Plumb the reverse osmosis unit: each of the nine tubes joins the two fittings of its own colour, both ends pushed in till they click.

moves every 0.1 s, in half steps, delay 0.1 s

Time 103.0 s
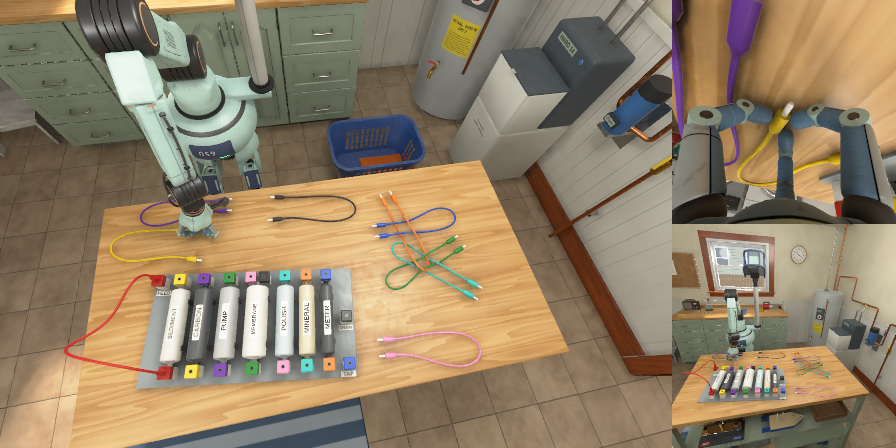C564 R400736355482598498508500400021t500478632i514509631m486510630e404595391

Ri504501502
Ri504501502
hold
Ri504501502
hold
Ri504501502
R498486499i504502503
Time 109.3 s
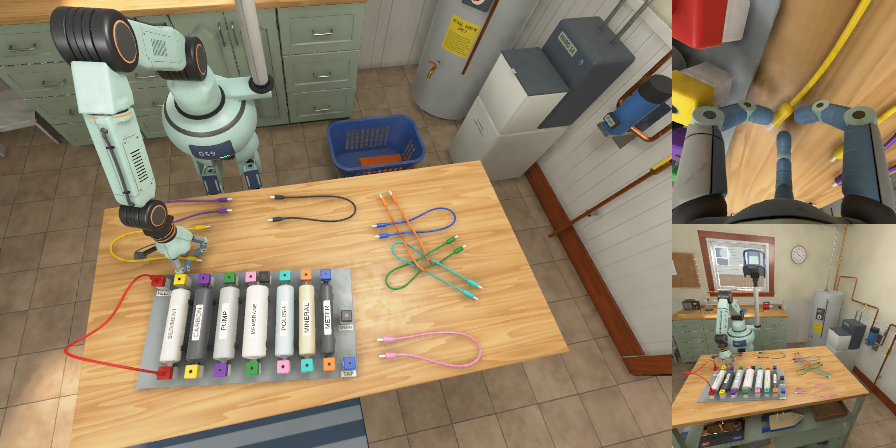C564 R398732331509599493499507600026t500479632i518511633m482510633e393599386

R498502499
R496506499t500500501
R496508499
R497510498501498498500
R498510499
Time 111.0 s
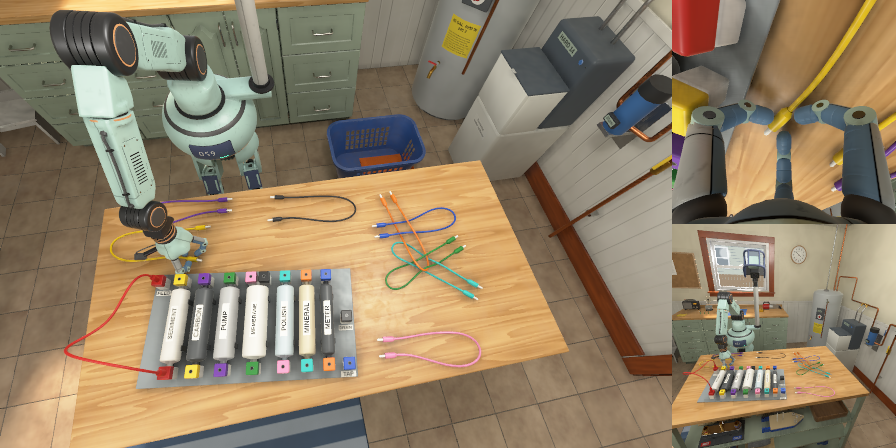C564 R398733331509599493499508600026t500479632i518510633m482510633e392600386

R501506498
R501506498
R501506498
hold
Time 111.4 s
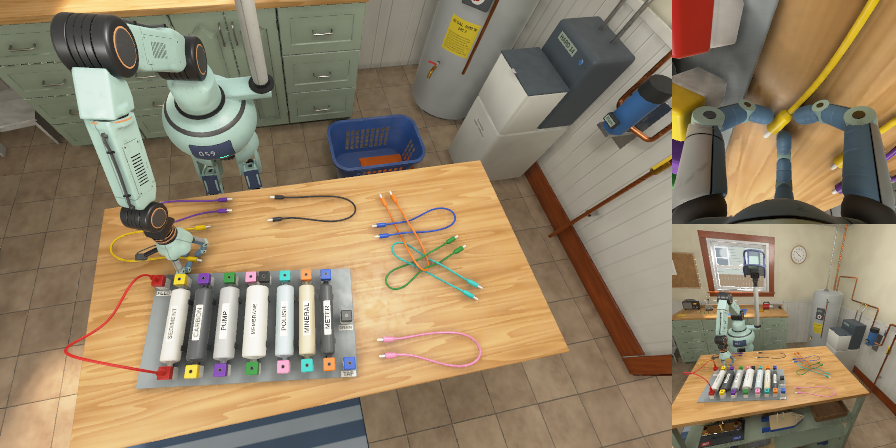C564 R398735331509599493499508600026t500478633i518511633m482510633e392601385

R498504499
R498506499
hold
R500500500500500500500
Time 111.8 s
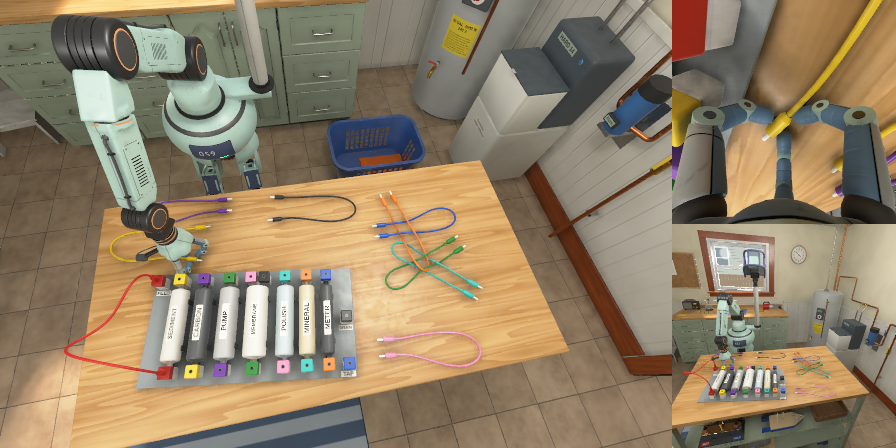C564 R398735331509599493499508600026t500478633i518510632m482510633e392601384

hold
hold
Rt500500499
hold
hold
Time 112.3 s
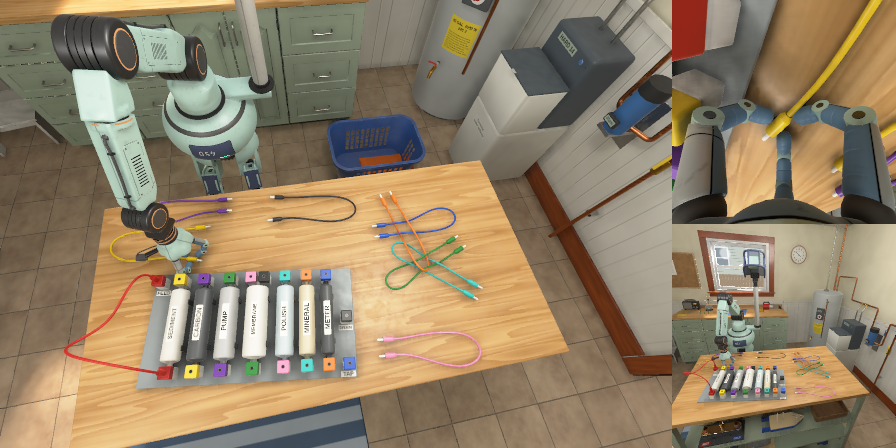C564 R398735331509599492499508600026t500478633i518510633m482510633e392601385

hold
Rt500501501i499500500m501499500
R501500498503500500500t500504501i496498500m504498500
R501502498
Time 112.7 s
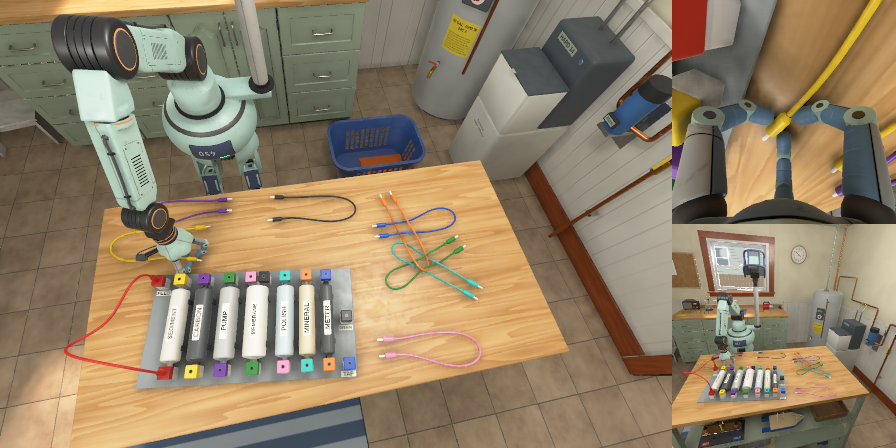C564 R398735331509599493499508600025t500479632i518510633m482510633e392601385

Rt500505500i496497500m504498500
Rt500499500i496497500m504497500
Ri496497500m500499500
Ri495497500
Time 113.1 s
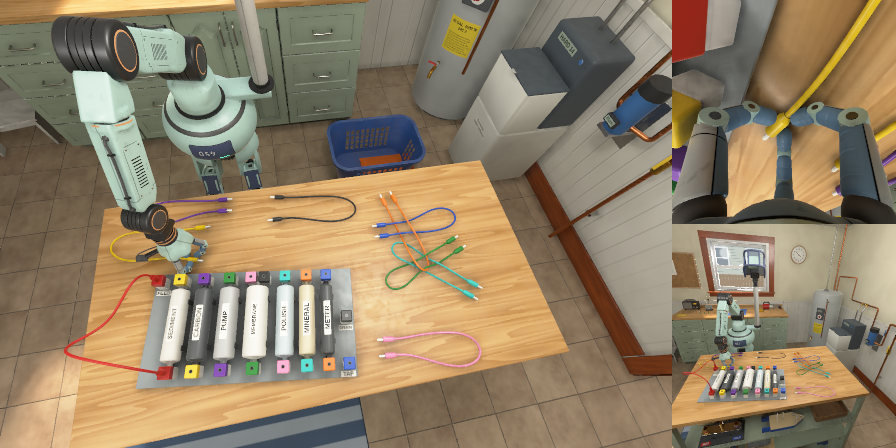C564 R398735330509599494499506600017t500481633i513507633m486508633e392602384

Ri495497500
Ri495497500m500501500
Ri495497500
Rt500505498i496498497m505498497
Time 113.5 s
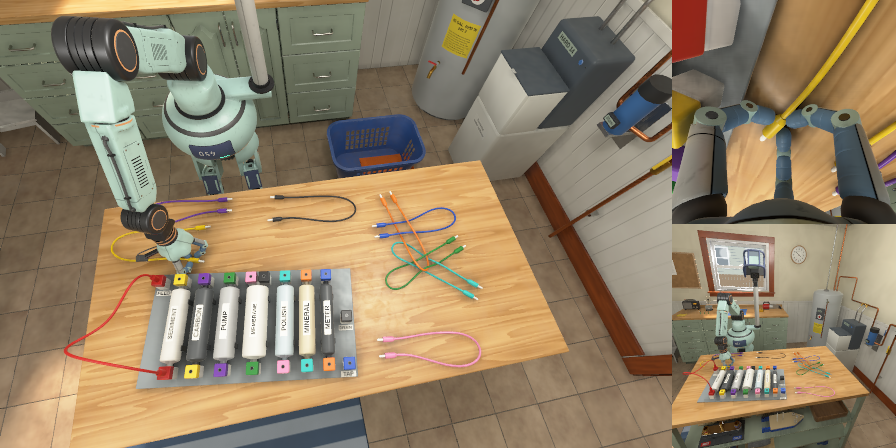C564 R398736330509599494499507600015t500480633i509505633m486508633e392602384

Rt500510494i490494491m512493492
Rt500515491i485491485m517490487
Rt500514492i486490486m515490488
hold
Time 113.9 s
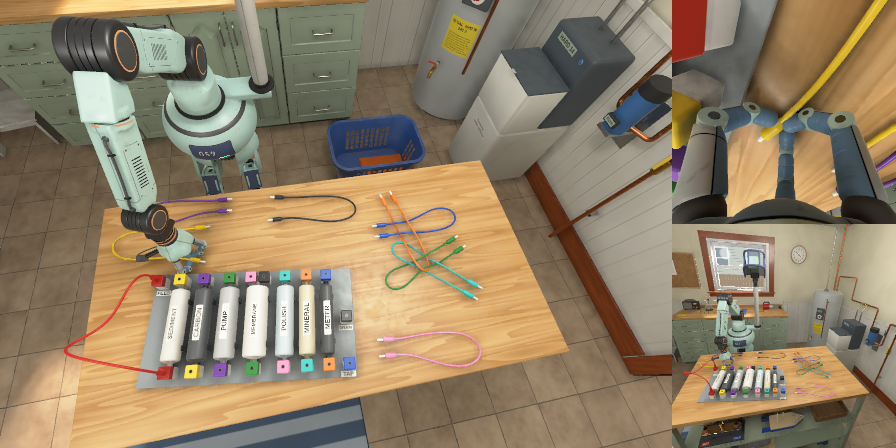C564 R398736330509599494499507600005t500484631i503504630m494508629e392602384

Rt500511494i490493491m509490493
R500502500t500509495i492494493m507492495
Rt500510495
R500502500m507491494
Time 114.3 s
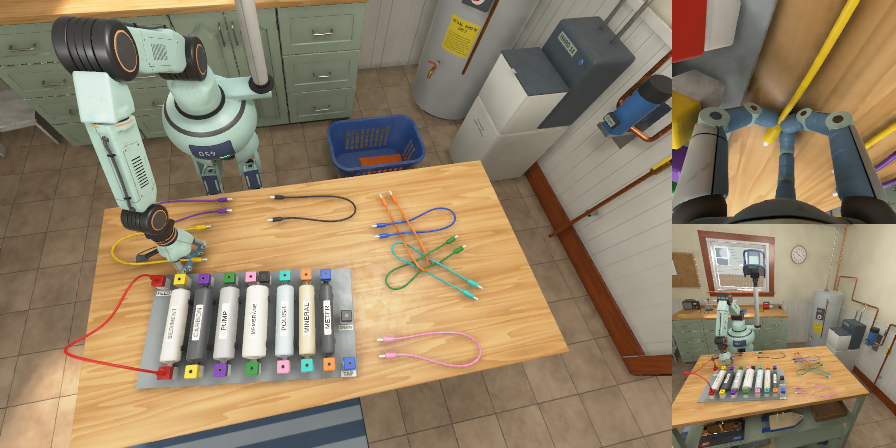C564 R398736330509599494499507600003t500485632i503503630m494508630e392602384

R500502500i491494492m508491494
hold
R500502500
Rt500511494
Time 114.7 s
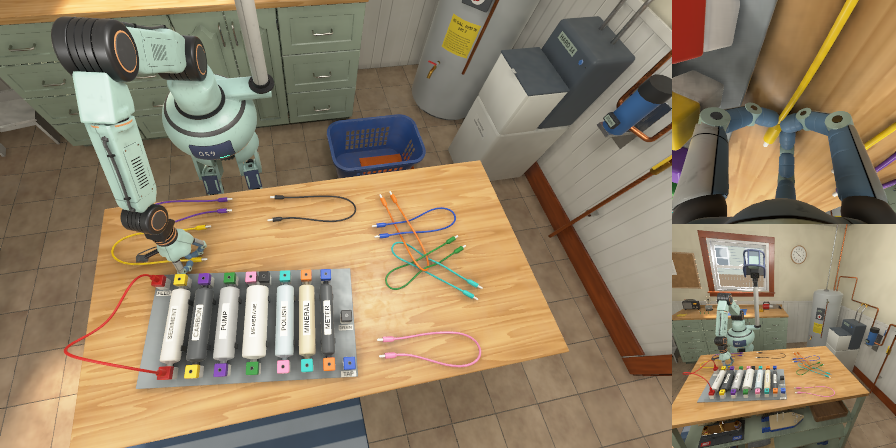C564 R398736330509599494499507600003t500485632i503503631m494508630e392602384

R500498500t500511493i490493491m509490493
R500492500t500513492i489492489m511489491
R500484500t500511493i490493491m509490492
R500478500m509491493
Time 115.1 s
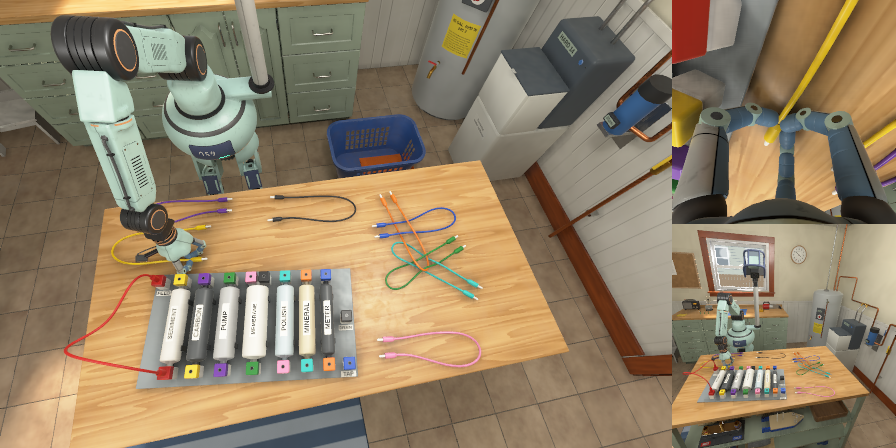C564 R398734330509599494499507600003t500485633i503502631m494508630e392601385

R500472500
R500466500
R500472500t500511493
R500486500
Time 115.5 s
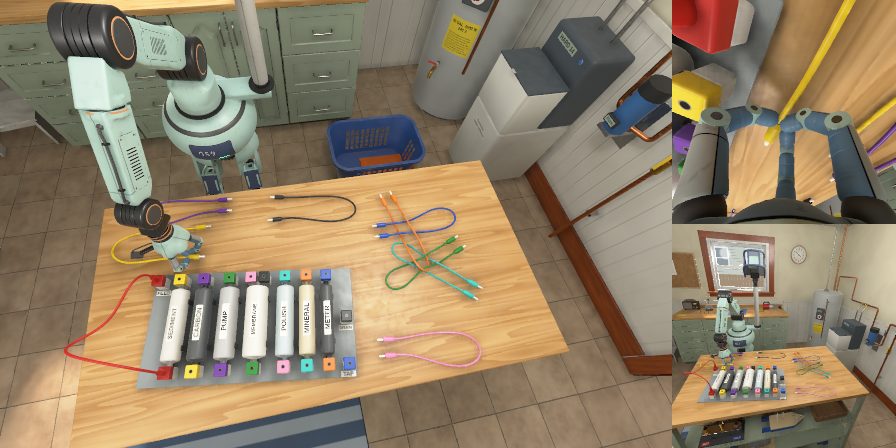C564 R398728330509599493499507600003t500485633i503502631m494508630e392598388

hold
R500500500
hold
R498488503488500496500
R492472507472500491500
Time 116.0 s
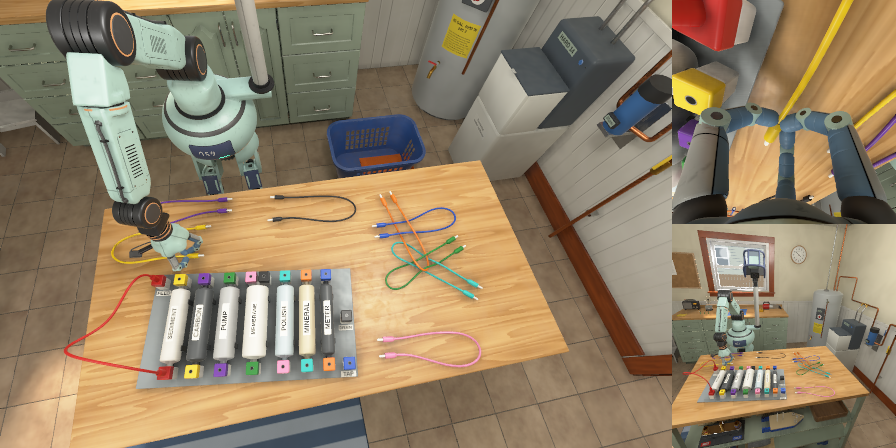C564 R398727330509599494499506600003t500485633i503502631m494508630e392597388

R482452511458496503500
R476436515449494525500
R481432516450492538500t500512493m510490492
R483442513460490540500t500513492i488492489m511489491
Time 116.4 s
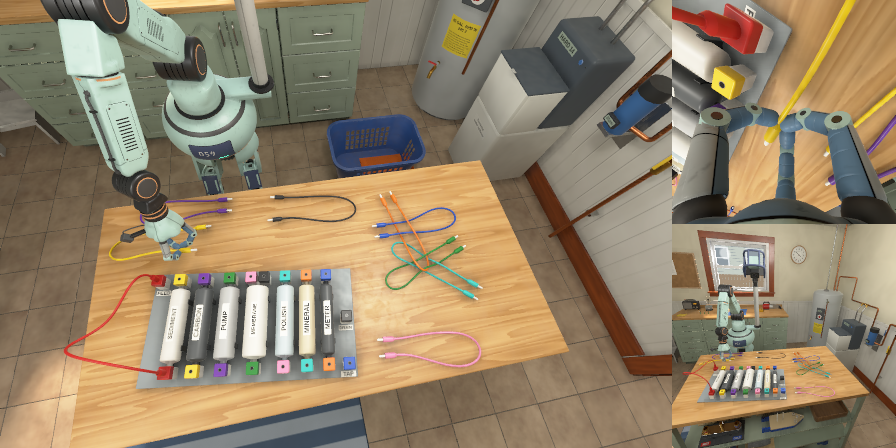C564 R394718332505594466495534594003t500485633i503502631m494508630e392586400

R480450510468492543500t500515490i486491486m513488488
R481456509480494547500
R486456505489496552500m514488488
R488454506500500557500
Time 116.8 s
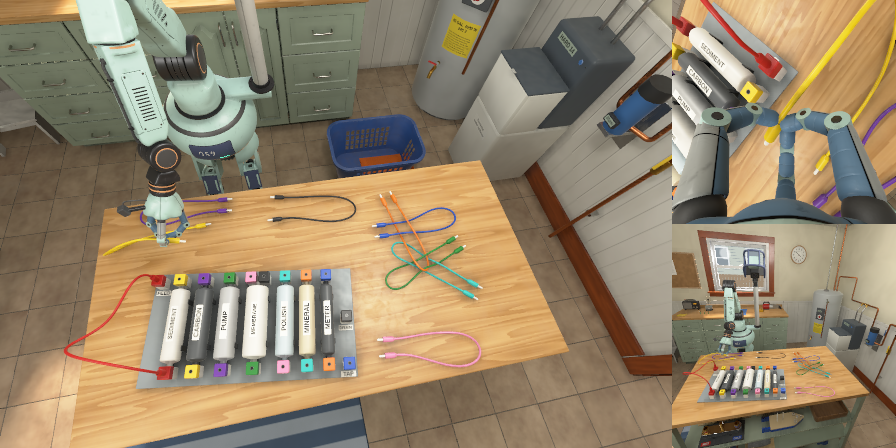C564 R390705333481580443475552582003t500485633i503502631m494508631e397579411

R488452503513508557500
R490456500522512554500
R510474490515508551500
R533498475496500546500
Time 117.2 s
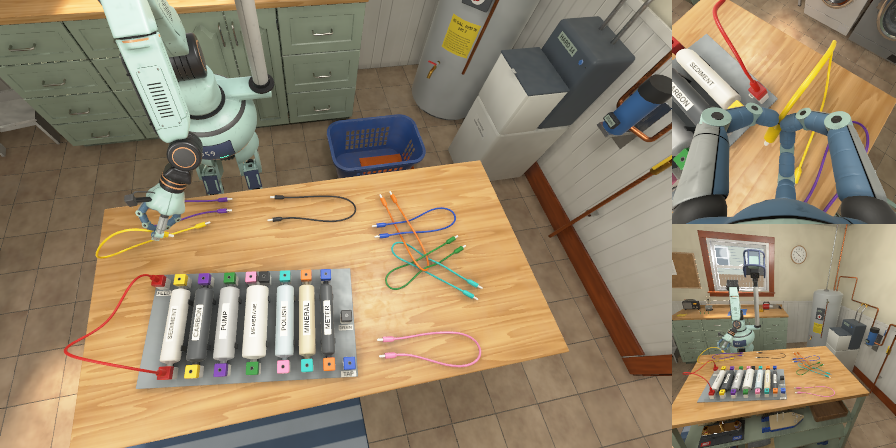C564 R386695335448569450461532586003t500485633i503502631m494508631e404579412

R553528462477490548500
R562548454466480547500
R556534452467480548500
R542506454473488550500
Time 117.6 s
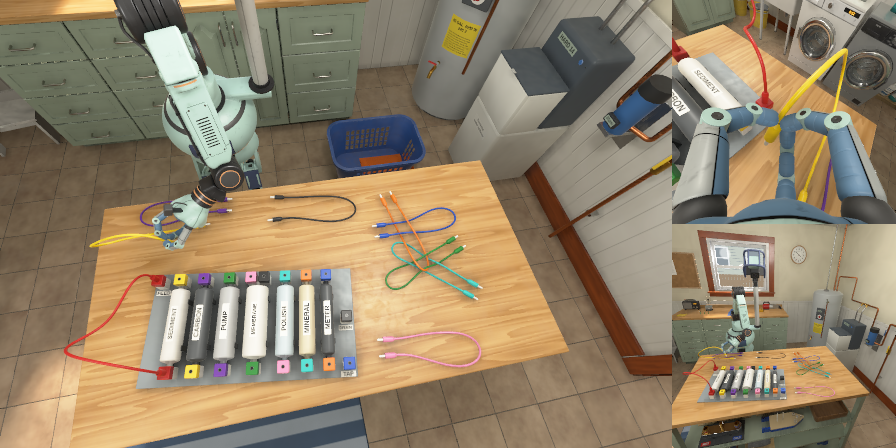C564 R395698328431541440446527580003t500485633i503502631m494508631e419594398

R524492451480494547500t500514490i487492487m512488489
R508494446486496542500t500515490i486491486m514488488
R488516452496496532500
R474538461507498520500
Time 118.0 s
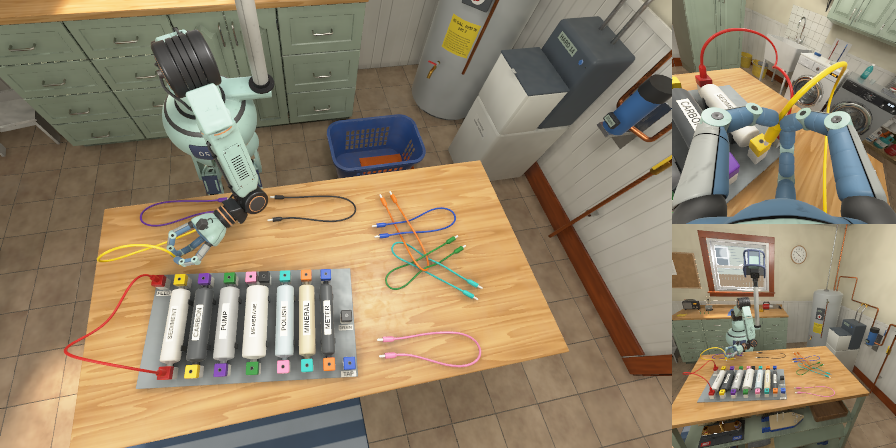C564 R401697316427504432433516572003t500485633i503502631m494508631e429615384

R473540473510498513500
R480530483510498507500
R490518493t500514490i487491487m513488489
R495508496502500501500t500512493i490493491m509490493
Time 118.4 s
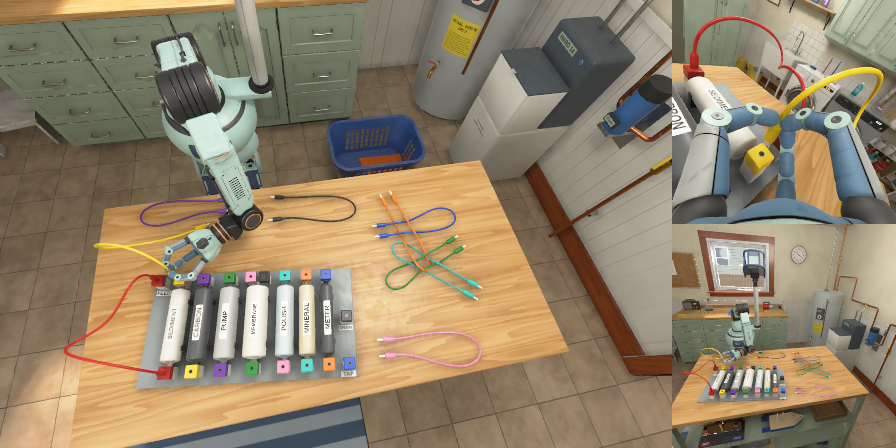C564 R397704310428502431431506572003t500485633i503503631m494508631e427621380

R497504498502500501500m509490492
hold
Rt500512492m510490492
hold
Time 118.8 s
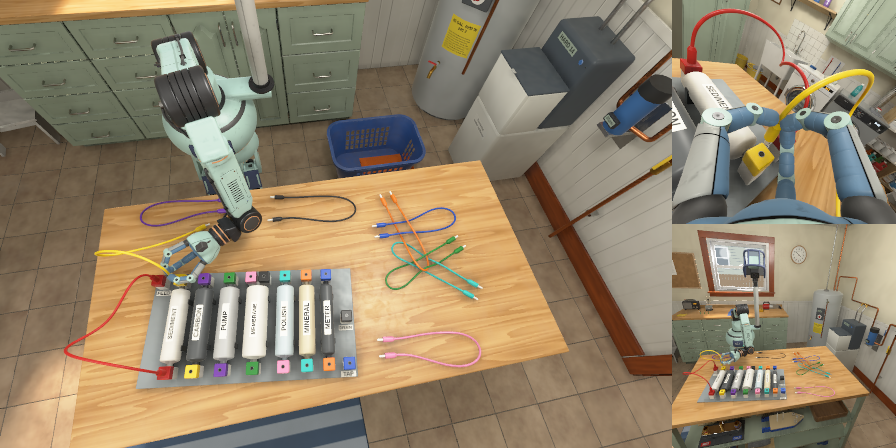C564 R396706310428502431431505572003t500485634i502503632m494508631e426622379

hold
hold
hold
R500502503505502484500
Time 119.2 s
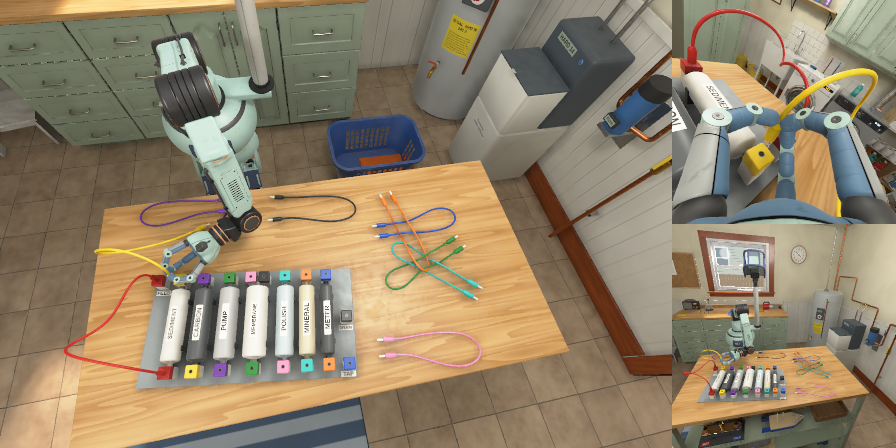C564 R396706310428502431431505572003t500485634i502503632m494508631e426622379

R500502507511502468500
R500500507510502473500t500513492i489492489m511489491
R500500503505502486500t500514490i487492487m512488489
Rt500513491i488492488m511489490
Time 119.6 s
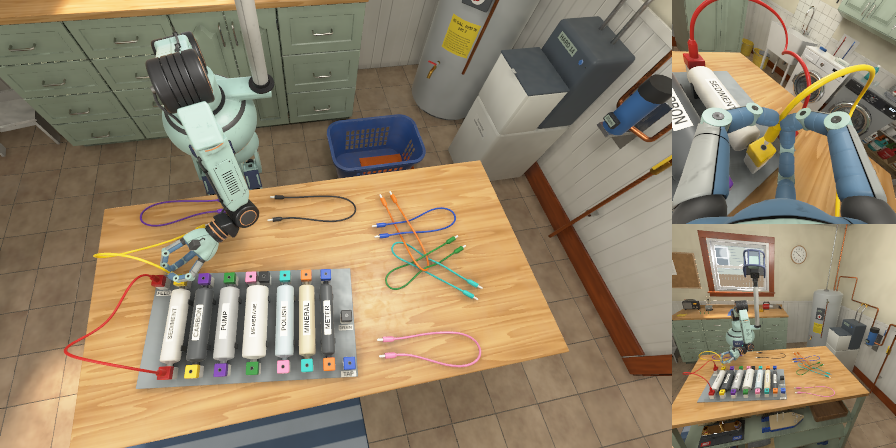C564 R396706311428517432433511574003t500485634i502503632m494508631e425615382

R500500500501500498500t500512492i490493490m510490492
hold
hold
hold
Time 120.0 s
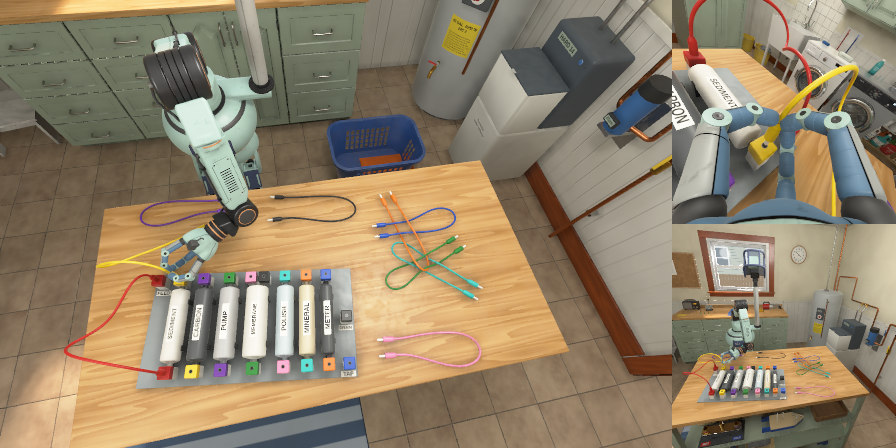C564 R396706311429519433434512574003t500485634i502503632m494508631e424614383

hold
hold
hold
hold
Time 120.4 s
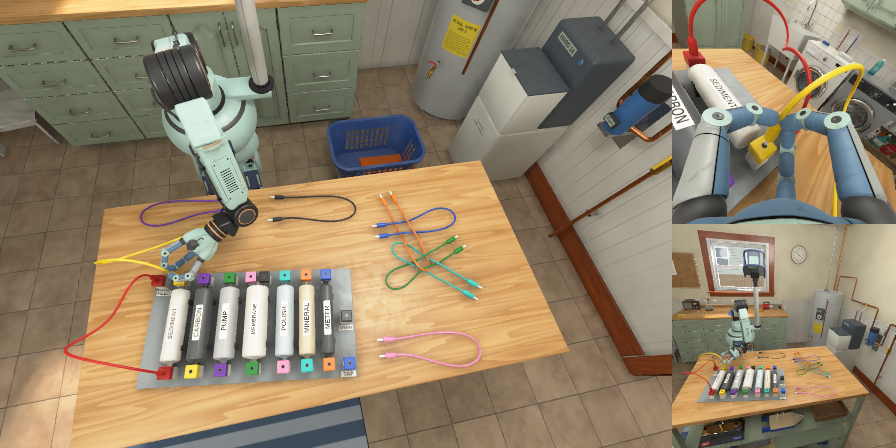C564 R396706311428519433434512574003t500485634i502503632m494508631e424614383

R501502498
hold
R502504501
R500508500
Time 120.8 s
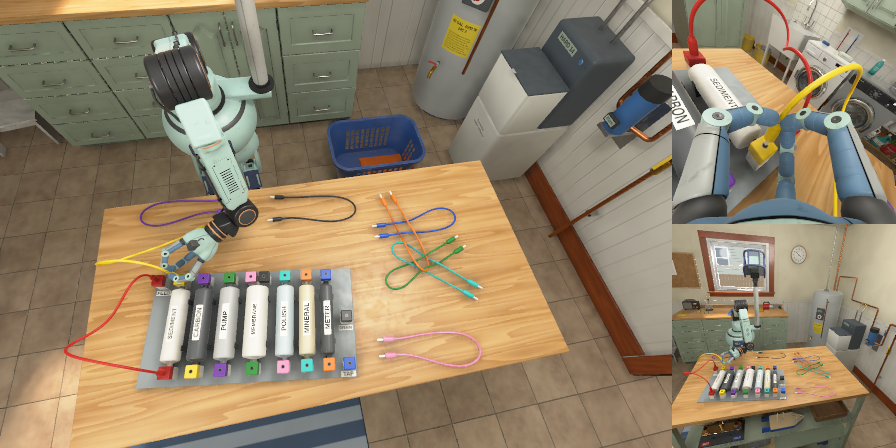C564 R396707311428519433434512574003t500485634i502503632m494508631e424614383

R498508499
R497506498
R498506499
R500508500
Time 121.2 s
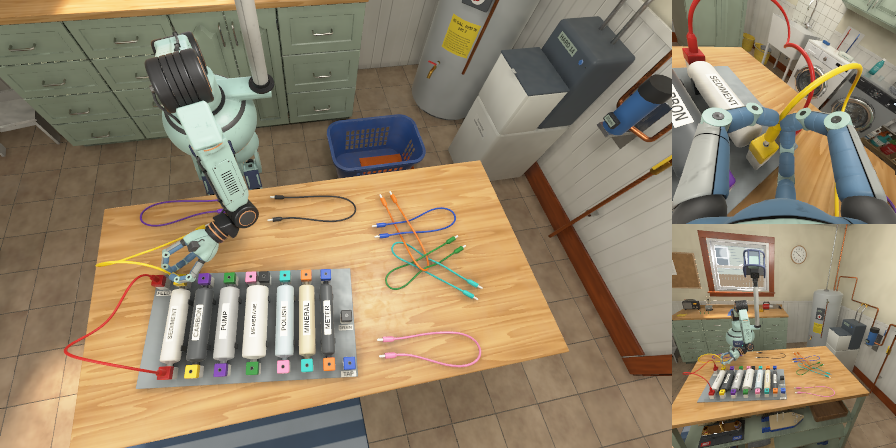C564 R396708310428519433434512574003t500485634i502503632m494508631e424616382

R500508500
R500510500
R500512500i489492489m511489491
R500512500t500514490i487491487m512488489
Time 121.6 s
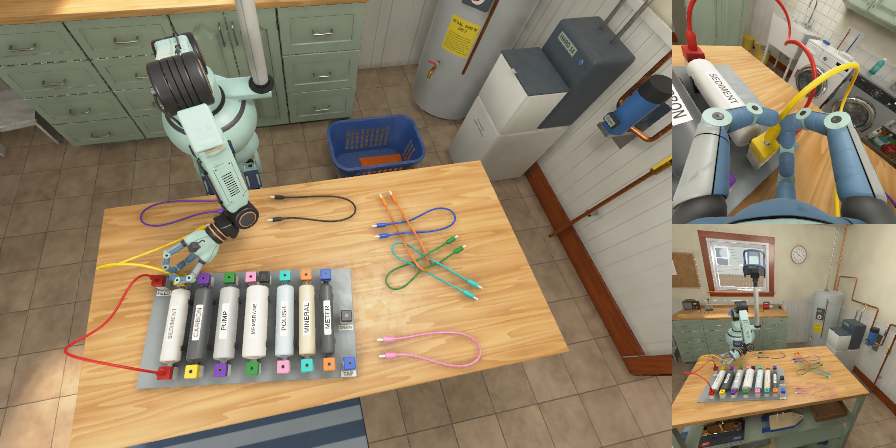C564 R396710310428519433434512574003t500485634i503503632m494508631e425617381

Rt500515490i486491486m513488488
Rt500516489i485490485m514487487
R500504500
hold
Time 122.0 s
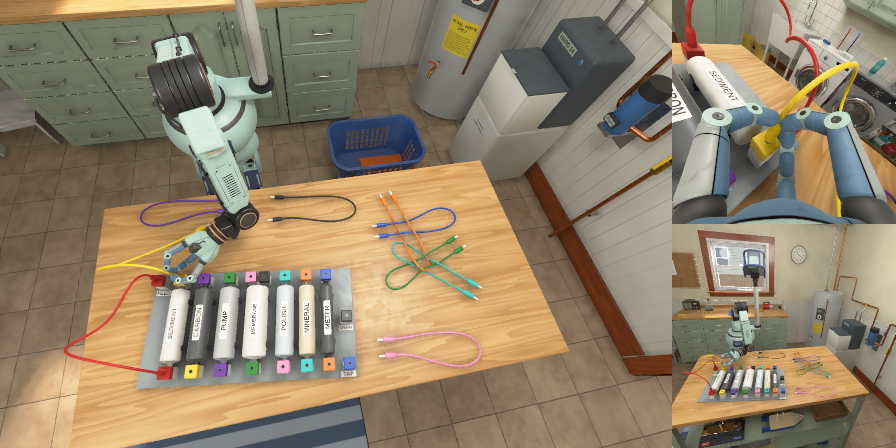C564 R396711311428519433434512574003t500485634i503502632m494508631e425618381

hold
R500512500t500521483i479487475m520484478
R500518500t500524480i476485471m523482474
R500524500i476485470m523482473
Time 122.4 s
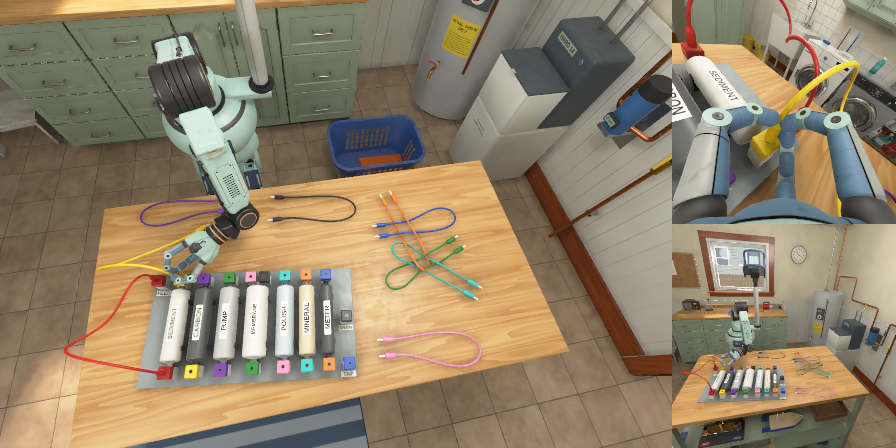C564 R396711311428519433434513574003t500485634i503502632m494508631e425618381

R500528500
R500534500
R498538499t500524480
R500538497504500501500i475487472m522484474
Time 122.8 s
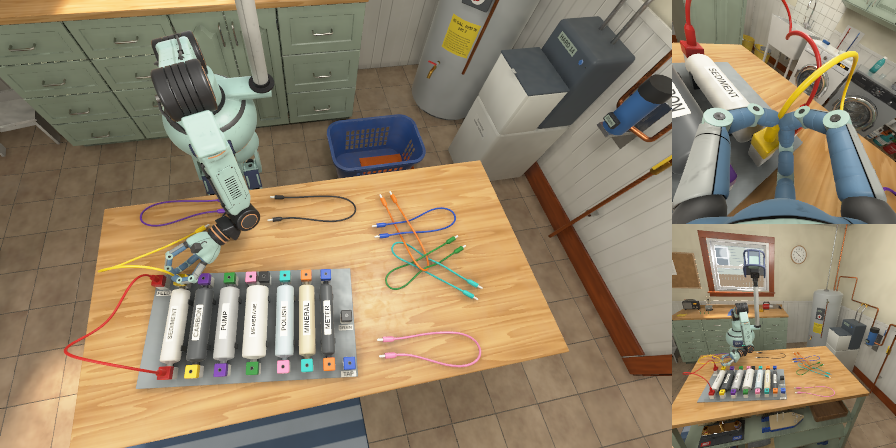C564 R396713311428518433434514574000t500487633i504500631m495506630e425620380

R500544497
hold
Rt500524480
R501536496
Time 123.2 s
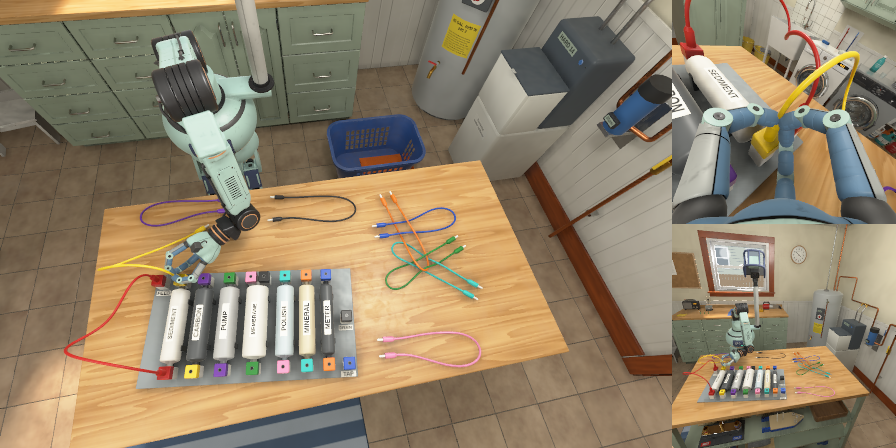C564 R396713311428517433434515574000t500486633i504500631m496505630e426621380

R501526496
R501516496
R501508496
hold
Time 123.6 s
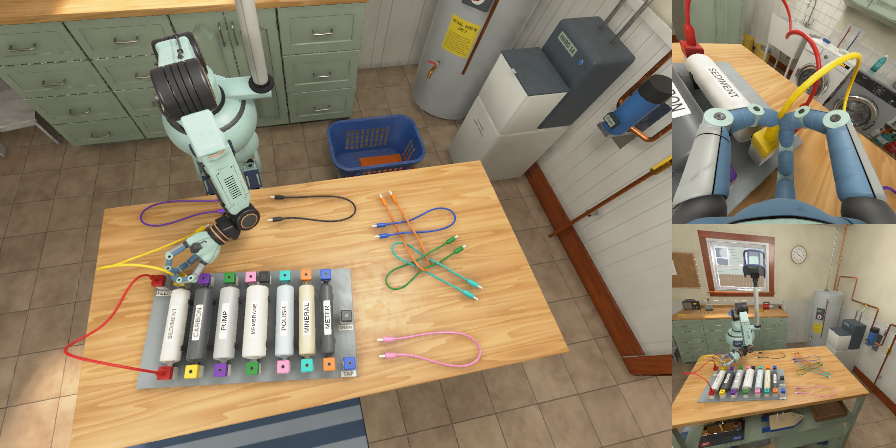C564 R396713311428519433434514574000t500487634i504500631m495506630e425619380

R500508497m523484474
hold
hold
Ri474487471
hold
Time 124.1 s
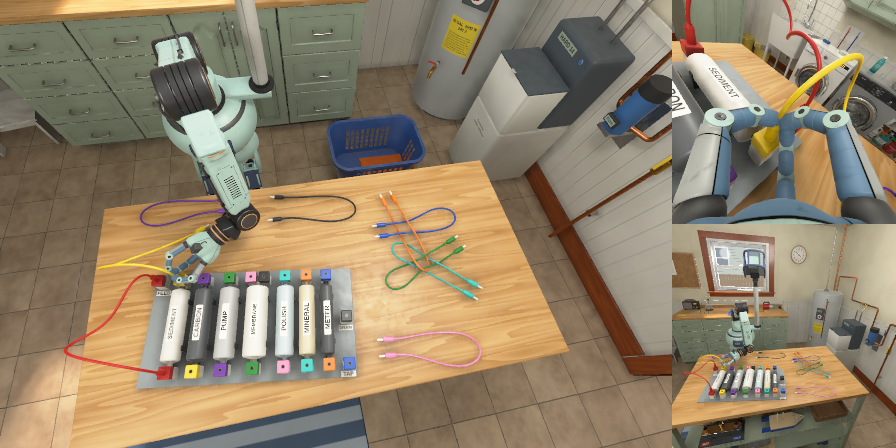C564 R396712311428519433434513574000t500487634i503500631m496506631e425619380

hold
Rt500524479
R500506497t500522482i477489475m520485477
R500504497t500512490i489496488m509492489
R500500497t500499497i506505499m494500499
R500494497t500494499i512509502m489503502
R503492502t500494500i514509503m489503503
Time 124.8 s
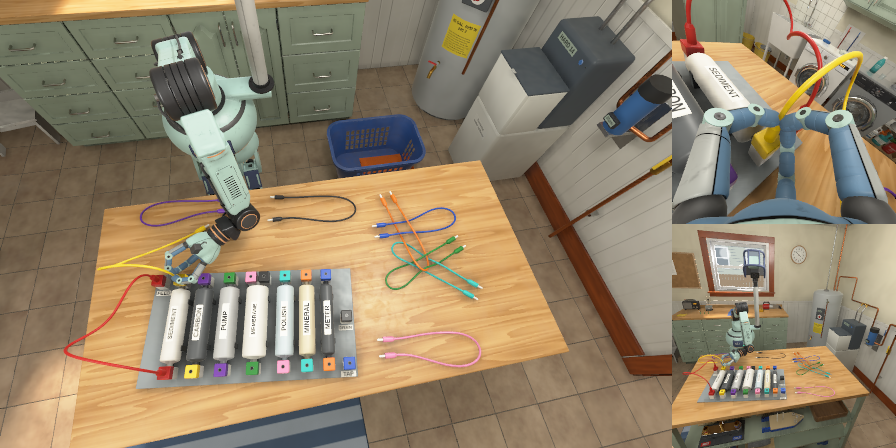C564 R396712311428519433434512574002t500486633i504503629m495508629e425619380

R508494509t500495500m491502503
R522494521t500497500i504502501m494500502
R540492537t500500499m497499501
R555482550t500501500i499499500m499500500
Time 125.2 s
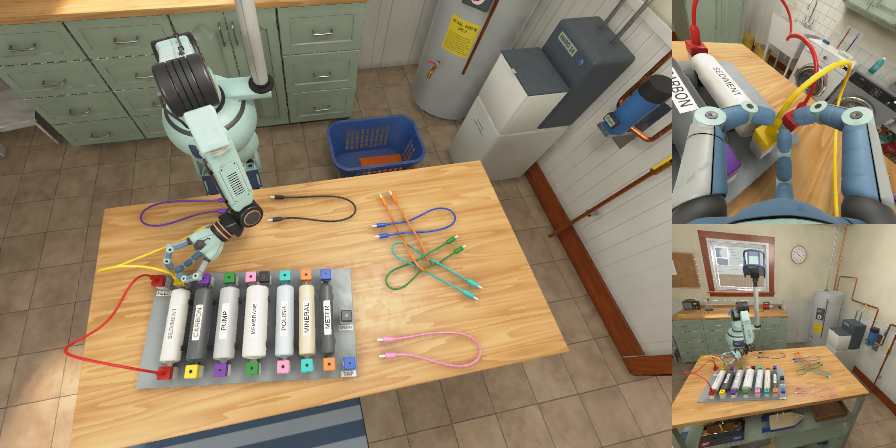C564 R401710315428519433434512574022t500481632i517510633m484509633e429617383

R561474562m501500500
R552476561502496491500
R528488546505486479500
R509496529508478466500
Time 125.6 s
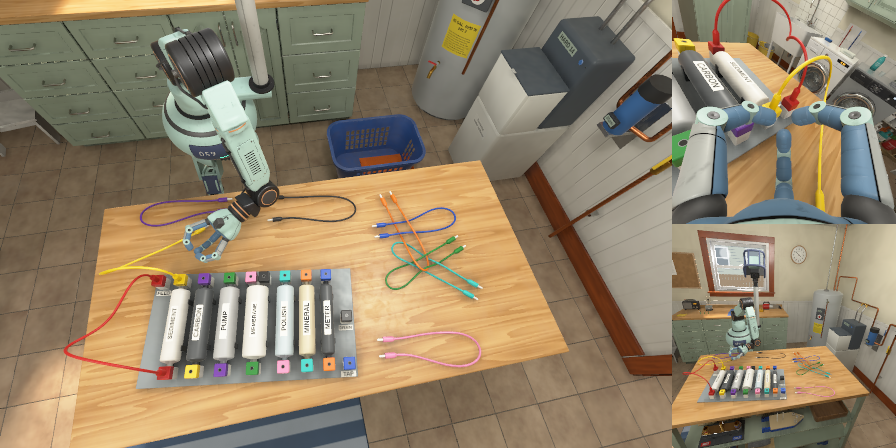C564 R411706326432523431432515572020t500482633i516509633m484509633e434611390

R500500520509476457500
R498500516512480454500
R498502516514482451500
R498502516517486450500
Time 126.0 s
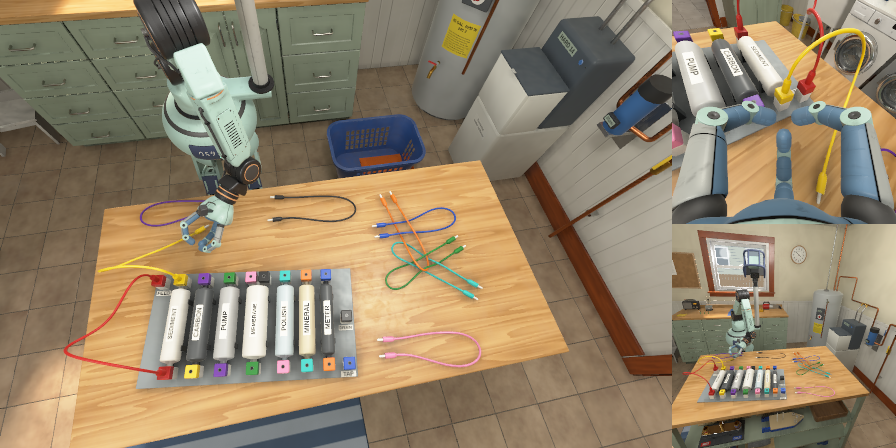C564 R412707330458550424429534561020t500482633i516509633m484509633e422593400

R498502516520490450500
R499502514521492451500
R499502514524494451500
R498504516531496455500
